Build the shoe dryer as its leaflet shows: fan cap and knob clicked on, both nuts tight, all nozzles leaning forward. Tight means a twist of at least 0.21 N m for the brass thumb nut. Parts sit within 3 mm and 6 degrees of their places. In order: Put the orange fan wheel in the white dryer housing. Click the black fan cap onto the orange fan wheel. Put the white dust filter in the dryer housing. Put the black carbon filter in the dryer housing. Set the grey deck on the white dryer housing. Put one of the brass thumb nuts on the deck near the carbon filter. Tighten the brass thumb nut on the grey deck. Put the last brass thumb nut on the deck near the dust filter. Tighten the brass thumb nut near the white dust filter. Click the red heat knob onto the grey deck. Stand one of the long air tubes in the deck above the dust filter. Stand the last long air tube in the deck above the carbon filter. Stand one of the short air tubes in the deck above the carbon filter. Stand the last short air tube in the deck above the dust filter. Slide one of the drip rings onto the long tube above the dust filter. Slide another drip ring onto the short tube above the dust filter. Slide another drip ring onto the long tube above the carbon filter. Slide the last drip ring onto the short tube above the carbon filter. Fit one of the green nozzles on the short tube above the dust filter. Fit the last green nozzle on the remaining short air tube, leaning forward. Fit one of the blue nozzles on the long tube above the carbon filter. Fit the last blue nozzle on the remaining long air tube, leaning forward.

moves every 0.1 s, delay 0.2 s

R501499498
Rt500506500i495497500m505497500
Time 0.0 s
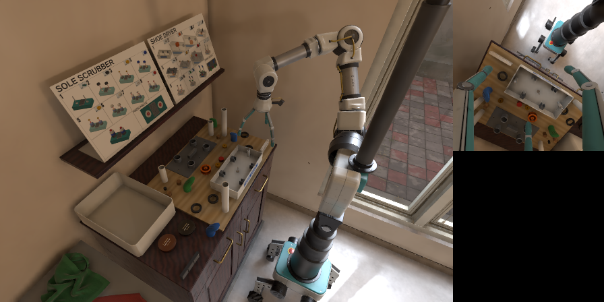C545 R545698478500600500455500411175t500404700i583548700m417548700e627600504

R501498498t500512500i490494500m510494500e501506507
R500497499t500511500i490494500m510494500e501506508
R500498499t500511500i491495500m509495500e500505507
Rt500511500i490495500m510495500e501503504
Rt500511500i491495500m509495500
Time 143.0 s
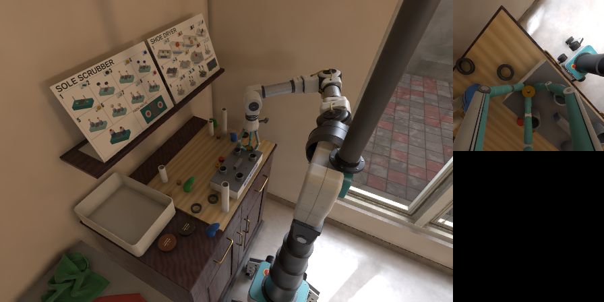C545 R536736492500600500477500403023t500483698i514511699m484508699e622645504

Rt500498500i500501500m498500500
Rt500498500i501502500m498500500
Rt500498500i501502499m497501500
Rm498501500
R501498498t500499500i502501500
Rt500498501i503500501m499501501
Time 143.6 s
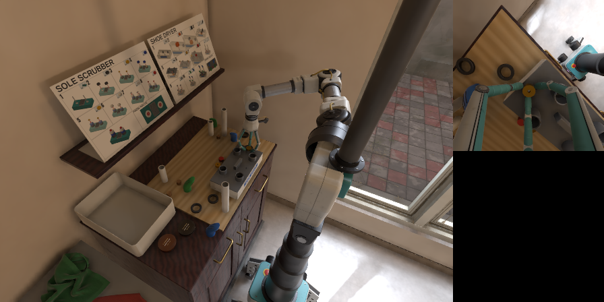C545 R536736492500600500476500403031t500479698i518513699m480510699e622645504

Rt500497501
Ri502499500m499501500
hold
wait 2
Rt500504500i497498500m504498500
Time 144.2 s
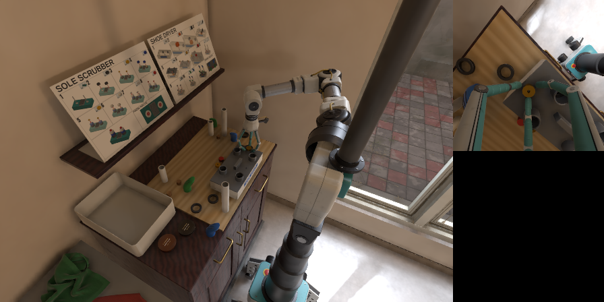C545 R536736492500600500476500403036t500476699i521513699m479512699e622645504

hold
Rt500504500i496498500m504498500
Rt500504500i496498500m504498500
Rt500504500i497498500m504498500
Rt500501500m502499500
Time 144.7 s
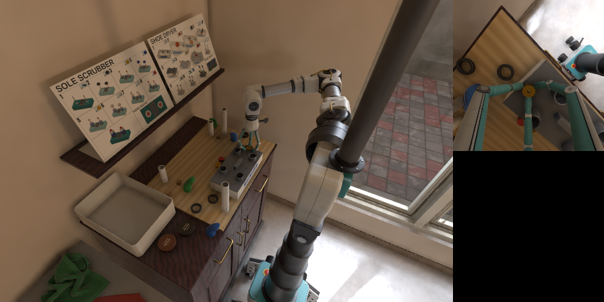C545 R536736492500600500476500403027t500481699i518510699m483510699e622645504

Rt500510496i486492495m514492495
Rt500519492i475486489m525486489
Rt500524491i470483486m531483486
hold
Rt500522492m529482486
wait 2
R500499498500505500500
R501499498500509500500
R501498498500512500500
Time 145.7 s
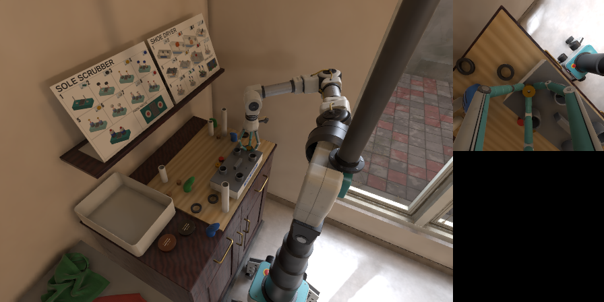C545 R536736492500600500475500403022t500483698i516509699m485509699e622645504

R501498498501512500500
R501498498501513500500i469486486m527480486
R501499498500513500500
R501499498500513500500i467488486m526478486
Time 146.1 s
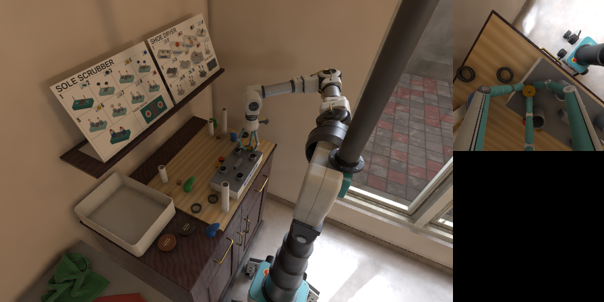C545 R536736492500600501463501407022t500483698i517507699m487511699e622645504

R501498498500512500500
R502498497500510500500i466491486m524476487
R501498497500508500500
R500498498500506500500i466493487m524473486
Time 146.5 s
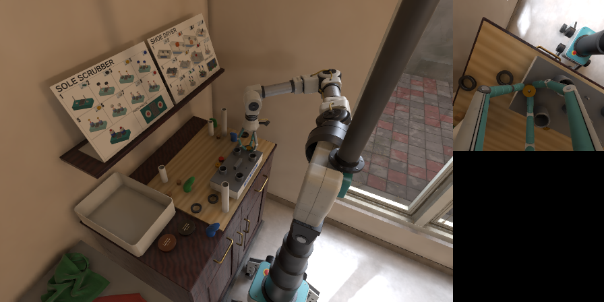C545 R536736492500600501449501414022t500483698i518506699m488512698e622645504

R500498498500505500500
R500498499500505500500i467495487m523472485
R500498499500505500500i466496487m523471485
R500498499500507500500
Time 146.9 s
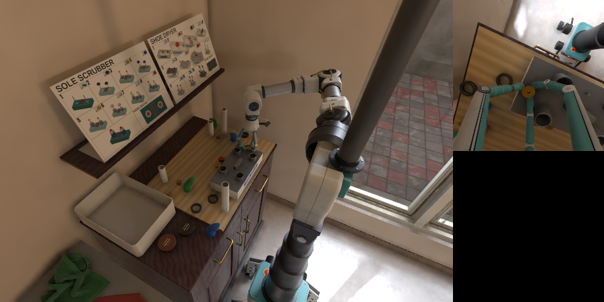C545 R536736492500600500443500418022t500483698i516505698m487513699e622645504

R499498499501510500500i466497487m522469485
R499498499501510500500
R499498498500508501500t500521493i465499487m523469485
R498498497500506501500i464498486m530487487
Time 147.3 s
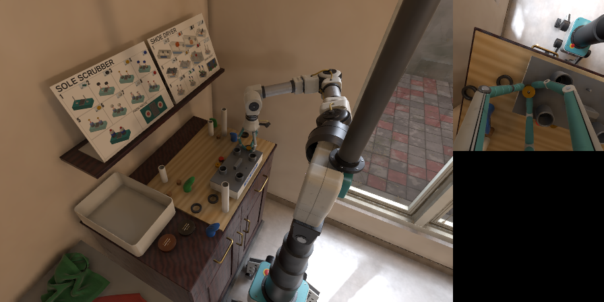C545 R536736492500600501436501423022t500484698i517505698m483507699e622645504

R495498497500505501500t500517494i470492488m520507496
R493498498500504501500t500511495i477493491m517508497
R493498498500504501500t500507497i482495493m512511499
R493498498500507501500t500504498i486497495m509512501
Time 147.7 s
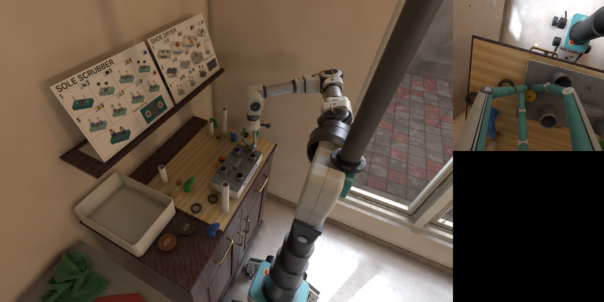C545 R538736492501600501430501428012t500491696i510508697m492487692e622645504

R493498497500510501500t500504499i487497496m508513502
R493498497500512501500t500503499i485499495
R494498497500512501500i483499495m507512501
R494499497500512501500t500503499i485501495m506512501
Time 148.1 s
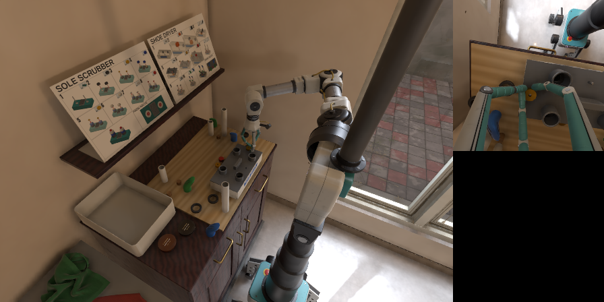C545 R538736492501600501424501435013t500490696i512507698m492488692e622645504

R494499497500512501500t500502500i486502496m505512502
R494499497500513501500i487502496m504512502
R495499497500512501500i486502496
R495499497500508501500t500502499i487502497
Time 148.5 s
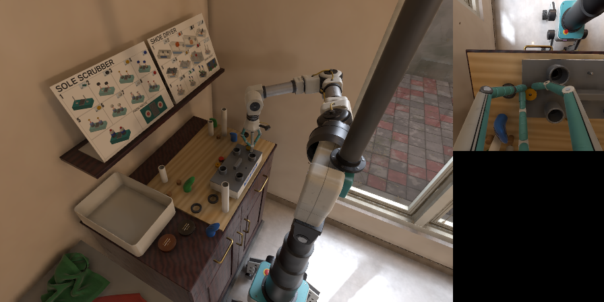C545 R537736492500600501415501448014t500489697i514507698m492488693e622645504

R495499498i489502497m504512502
Rm504512502
Rt500503499i487501497m505511501
Rt500505498i485500496m508510500
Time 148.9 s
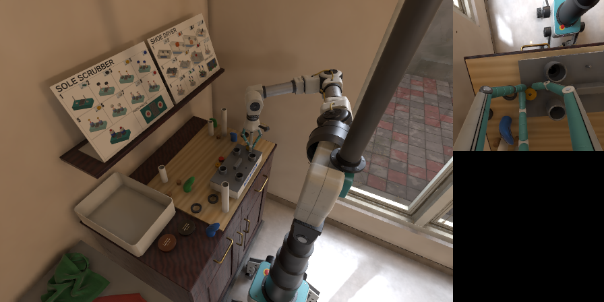C545 R537736492500600501410501456015t500488697i514507698m491489693e622645504

R499499499500500500500t500506498i484500495m508509500
Rt500508498i481499495m511508499
Rt500508498m512506499
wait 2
Rt500504499i488498497m505503500
Rt500501500i497499499m502501500
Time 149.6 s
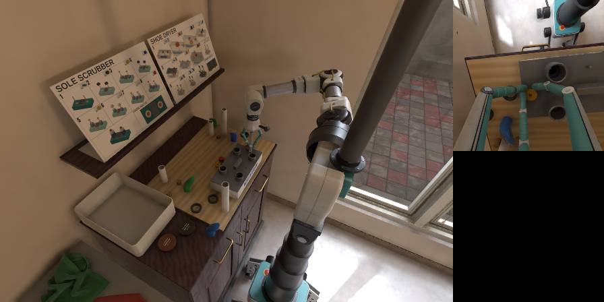C545 R538736492501600501410501456013t500490697i513508699m491490694e623645504

Rt500499500i501500500m499501500
Rt500499500i501501500
Rt500499499i501502499m498503500
Rt500499500i501502500m497504501
Rt500493500i505505500m490512503
Rt500491501i507505500m484516505
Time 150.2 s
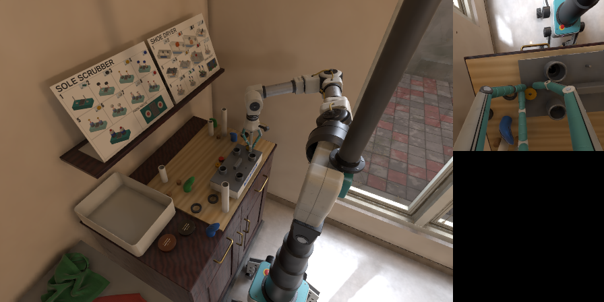C545 R537736492500600501410501456018t500487697i516508699m490488693e623645504

Rt500491501i505503500m483519506
Rt500495502i501500501m490518505
Rm502511502
Ri499499500m507503500
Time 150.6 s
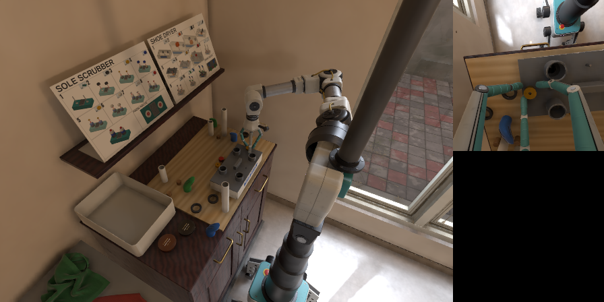C545 R537736492500600501410500456037t500478698i522513699m474504698e622645504

Rm507499499
hold
Rm501499500
hold
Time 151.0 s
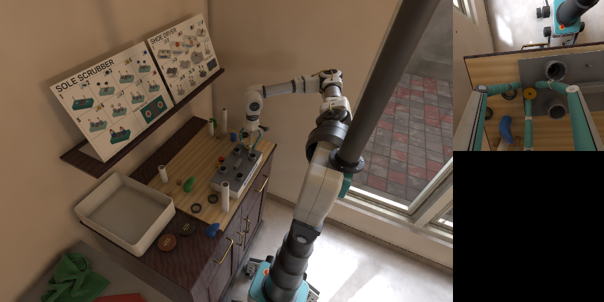C545 R537736492500600501410501456037t500476700i521512699m478513699e623645504

R500499498500495500500t500499500
R497499499500480500500
R494499499500464500500
R493499499500455500500
R494499498500452500500
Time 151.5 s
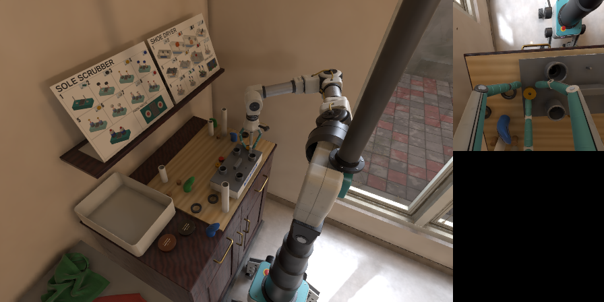C545 R537736492500600501414501449037t500475700i521512699m478513700e622645504

R497498498500452500500
R499498498500451500500
R500499498500451500500
R500499498501456500500t500504500i497498500m504498500
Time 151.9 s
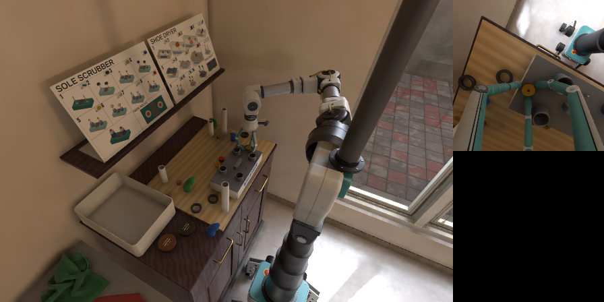C545 R534736492500600500463500407037t500475700i521512699m478512700e621646504

R500499497501470500500t500505500i496498500m505499500
R500498498501484500500t500505500i496498500
R500498499500494500500t500505500i501500500m504498500
R500498499500498500500t500504498i494496498m505497498
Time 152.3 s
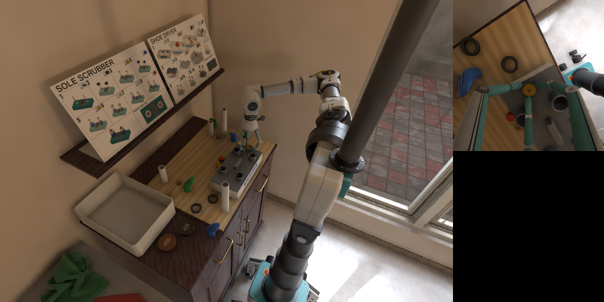C545 R534736492500600501511501401030t500479700i519512700m483510699e621647504

Rt500510496i485491495m513493495
Ri484490494m512493495
Rt500510497i483489494m512493496
R500498498500501500500t500514495i479486491m517491493
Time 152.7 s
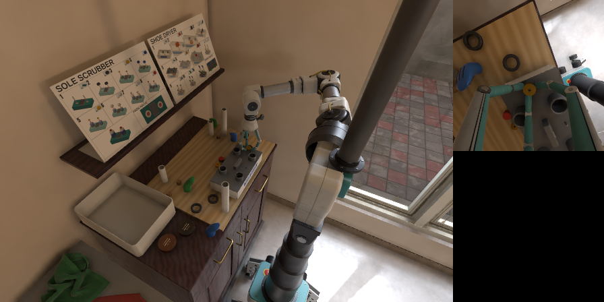C545 R534736492500600501514501401023t500482698i518512699m487507698e621647504

R500498499500505500500t500515495i478485491
R500498499500509500500m517492493
R500498499500512500500
R501498498500513500500
R501498499500513500500i476486490
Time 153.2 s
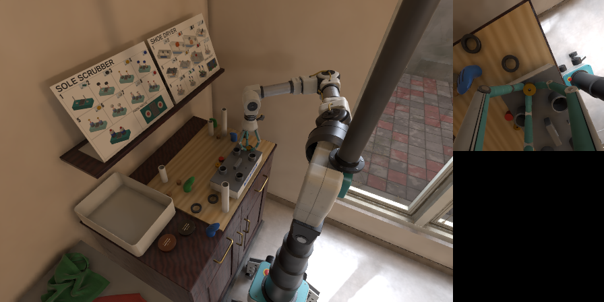C545 R534736492500600500505500400022t500483698i519511699m488507698e620647504

R501498499500513500500t500517494i472485489m519488492
R501498499500513500500t500520493i468484487m521486490
R501498498501513500500t500521492i466484485m522484489
R502498498501513500500i465485485
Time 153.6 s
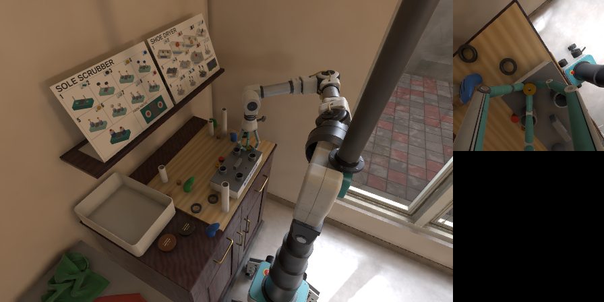C545 R534736492500600500491500400022t500483698i520509699m490508698e620647504

R502498498500512500500i465487486m520483489
R502498498500510500500i464488486
R502498498500507500500i463489486m518481490
R502498498500506500500
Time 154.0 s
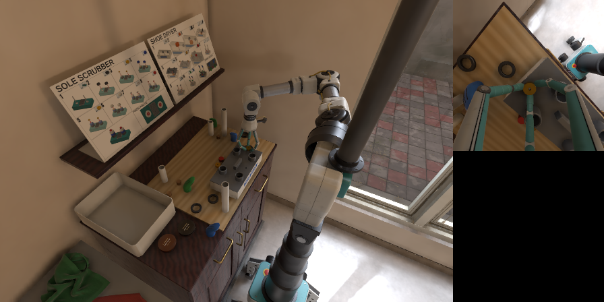C545 R534736493500600501476501403022t500483698i521508699m492509697e620647505

R501498498500499500500t501521493i462490486m517480490
hold
Rt501520493i461491485
hold
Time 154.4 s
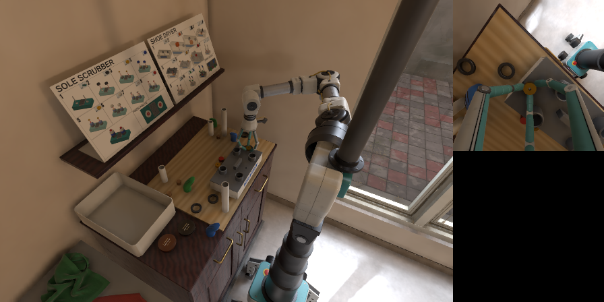C545 R534736493500600500474500403021t500483698i521508699m491508697e620647505

hold
Rt501514495i474491490m513487493
Rt500504499i492497498m504496498
Rt500499500i501500500m499500500
Rt500499500i501500500m499501500
Rt500499500i501501500m498501500
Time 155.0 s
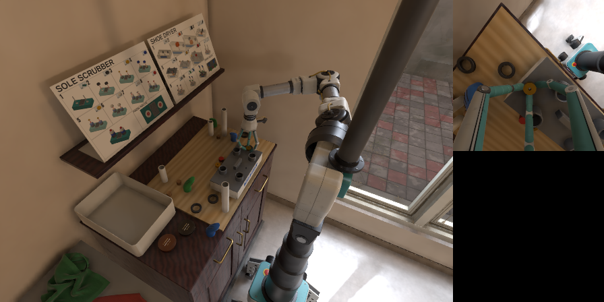C545 R534736493500600500475500403023t500482698i521510700m490508697e620647504

Rt500499500i501501500m498501500
Rt500498500i502502500m498501500
Rt500498500i501501500
Ri499500500
Rt500499501m494502501
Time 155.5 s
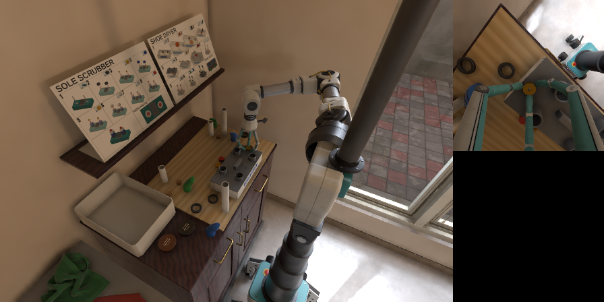C545 R534736493500600500474500403031t500478698i524512700m487510698e620647504

Rt500498501i498500500m493502501
hold
Rt500498500m497501501
hold
hold
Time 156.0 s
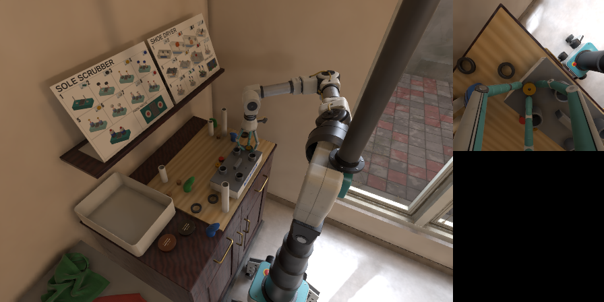C545 R534736493500600501474500403036t500476699i522512700m480513699e620647504

R500498499t500499500i500501500m499500500
R500490498t500498500i501501500m498500500
R499481498500499500500
R495472497500494500500
R488469494500488500500
R477474491500480499500
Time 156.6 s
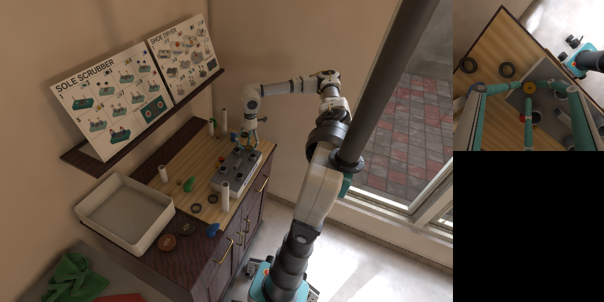C545 R534732493500600500475500403039t500473699i523513700m478513699e621646505

R469483487499474498500
R463491485499470498500
R461496484499469498500
R461499484499469499500
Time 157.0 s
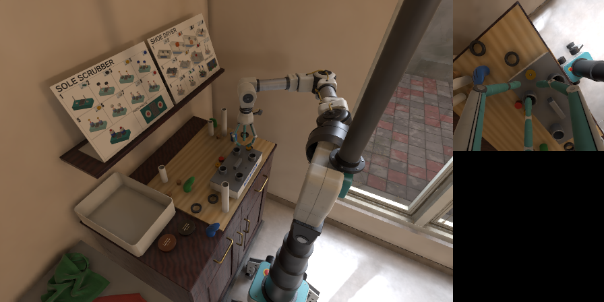C545 R525724490501600500501500400040t500473699i523513700m477513699e609649506

R462501484499469499500
R464505485499468499500
R466509486499468499500e463507497
R468515487499469500500
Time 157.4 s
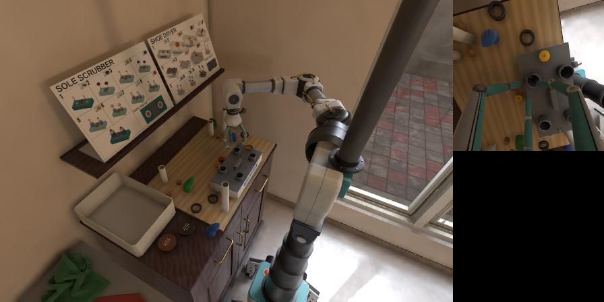C545 R511724484503600499539497408040t500473699i523513700m477513699e593654506

R471520488499469500500
R476524488498471501500
R480525490498473501500
R486525491499478501500
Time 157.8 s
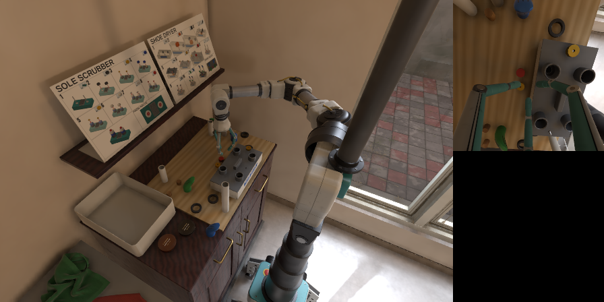C545 R501729480505600498568496427040t500473699i523513700m477513699e583656505

R491524492500483501500
R495521494500490501500
R498515496500495501500
R500508497
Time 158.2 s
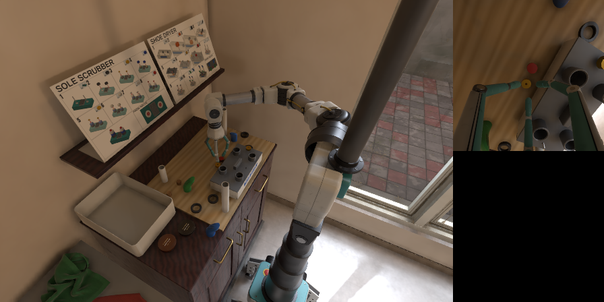C545 R494740477505600498588495452040t500473699i523513700m477513699e576661502

hold
hold
hold
hold
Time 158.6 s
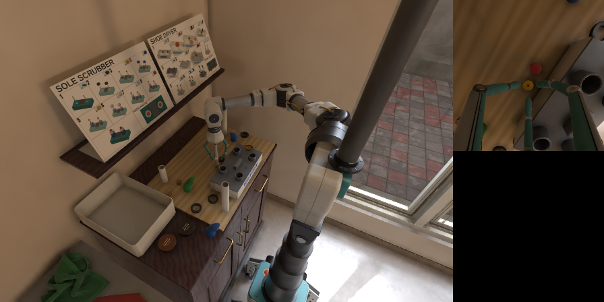C545 R494743477504600498589495454040t500473699i523513700m477513699e576662502

R501506499
R501513498500499500500
R501518498
R500517498t500502500i497498500m503499500
R500514498t500508500i495497500m507496500
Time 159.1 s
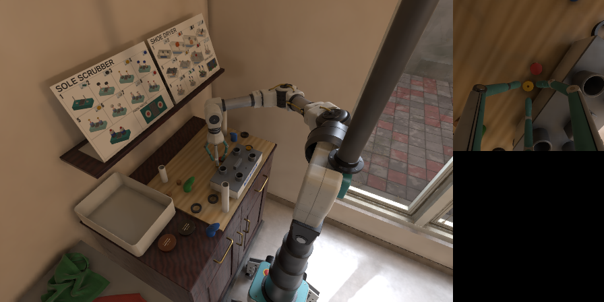C545 R494746477505600498589495455040t500473699i523513700m477513699e576664502

R501510498t500510500i495497500m504498500
R501505499t500505500i495497500m504497500
Ri498499500m502499500
Rt500508497i489493496m512493496
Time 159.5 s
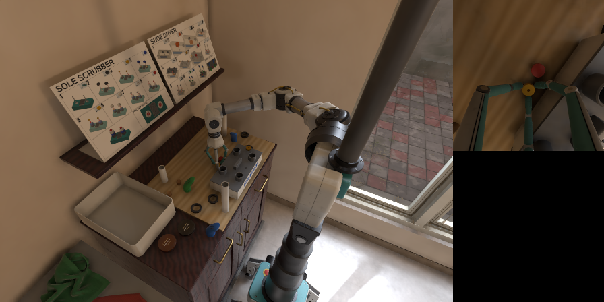C545 R494751476505600498589495455028t500481699i518510700m483510700e576665501

Rt500516494i479488491m522488491
R500499499t500521492i473485488m527484488
hold
Rt500519493i474484488
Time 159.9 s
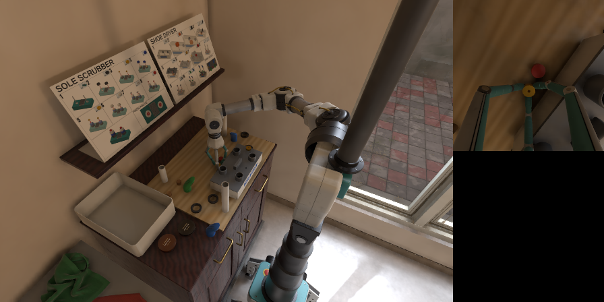C545 R494752477505600498589495455023t500483699i516509699m484509699e576665501

R500497498
R500489498m527484488
R498479498500498500500
R495469497499490500500
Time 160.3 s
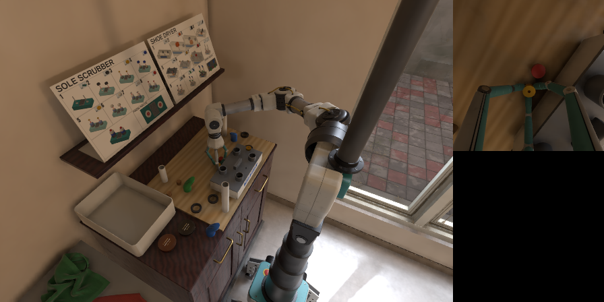C545 R494752477505600498589495455022t500484698i515510699m484509699e576665501

R492465493499480500500
R495466488499473501500
R500468483500469501500
R505470480500468501500
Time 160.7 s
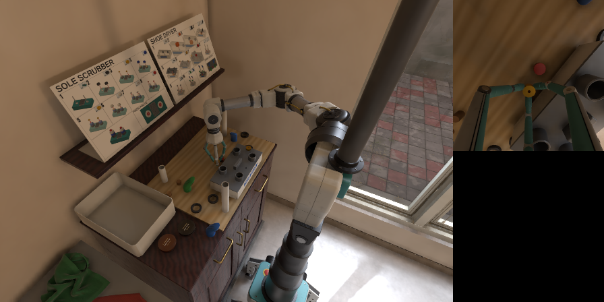C545 R492741475505600498595495469022t500484698i515509699m484509699e574661502

R506471479500468501500
R506474478499468500500
R506477477499468500500
R507480475500467500500
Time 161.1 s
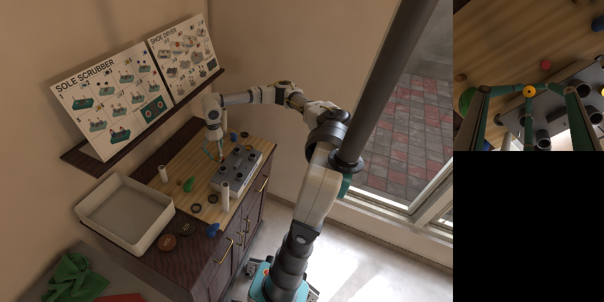C545 R493731469504600499600497509022t500484698i515509699m484509699e573657502

R508483473500467501500
R509488470500468501500e498493501
R510491469500468500500
R511494468500468500500
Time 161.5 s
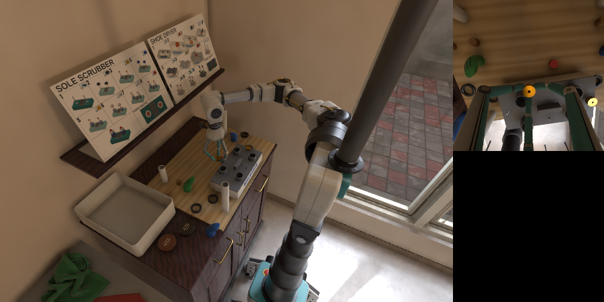C545 R496725460503600500587497548022t500484698i515509699m484509699e571655502

R511497466500468500500
R512501466500468500500t500518494i475483488m528485488
R512503466500468500500
R511505468500469500500
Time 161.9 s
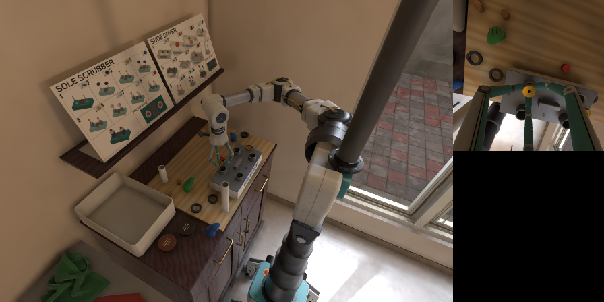C545 R499723451502600501565497576022t500484698i515509699m484509699e568654502

R510506471501472500500
R509508476501476500500
R508510480500481500500i473485488m526484488
R505511487500488500500
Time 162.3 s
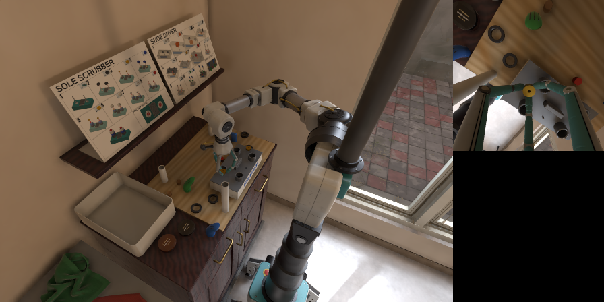C545 R503725440501600503531497595022t500484698i516508699m485510699e564656500

R503510492500493500500
R501507496
R501503498
hold
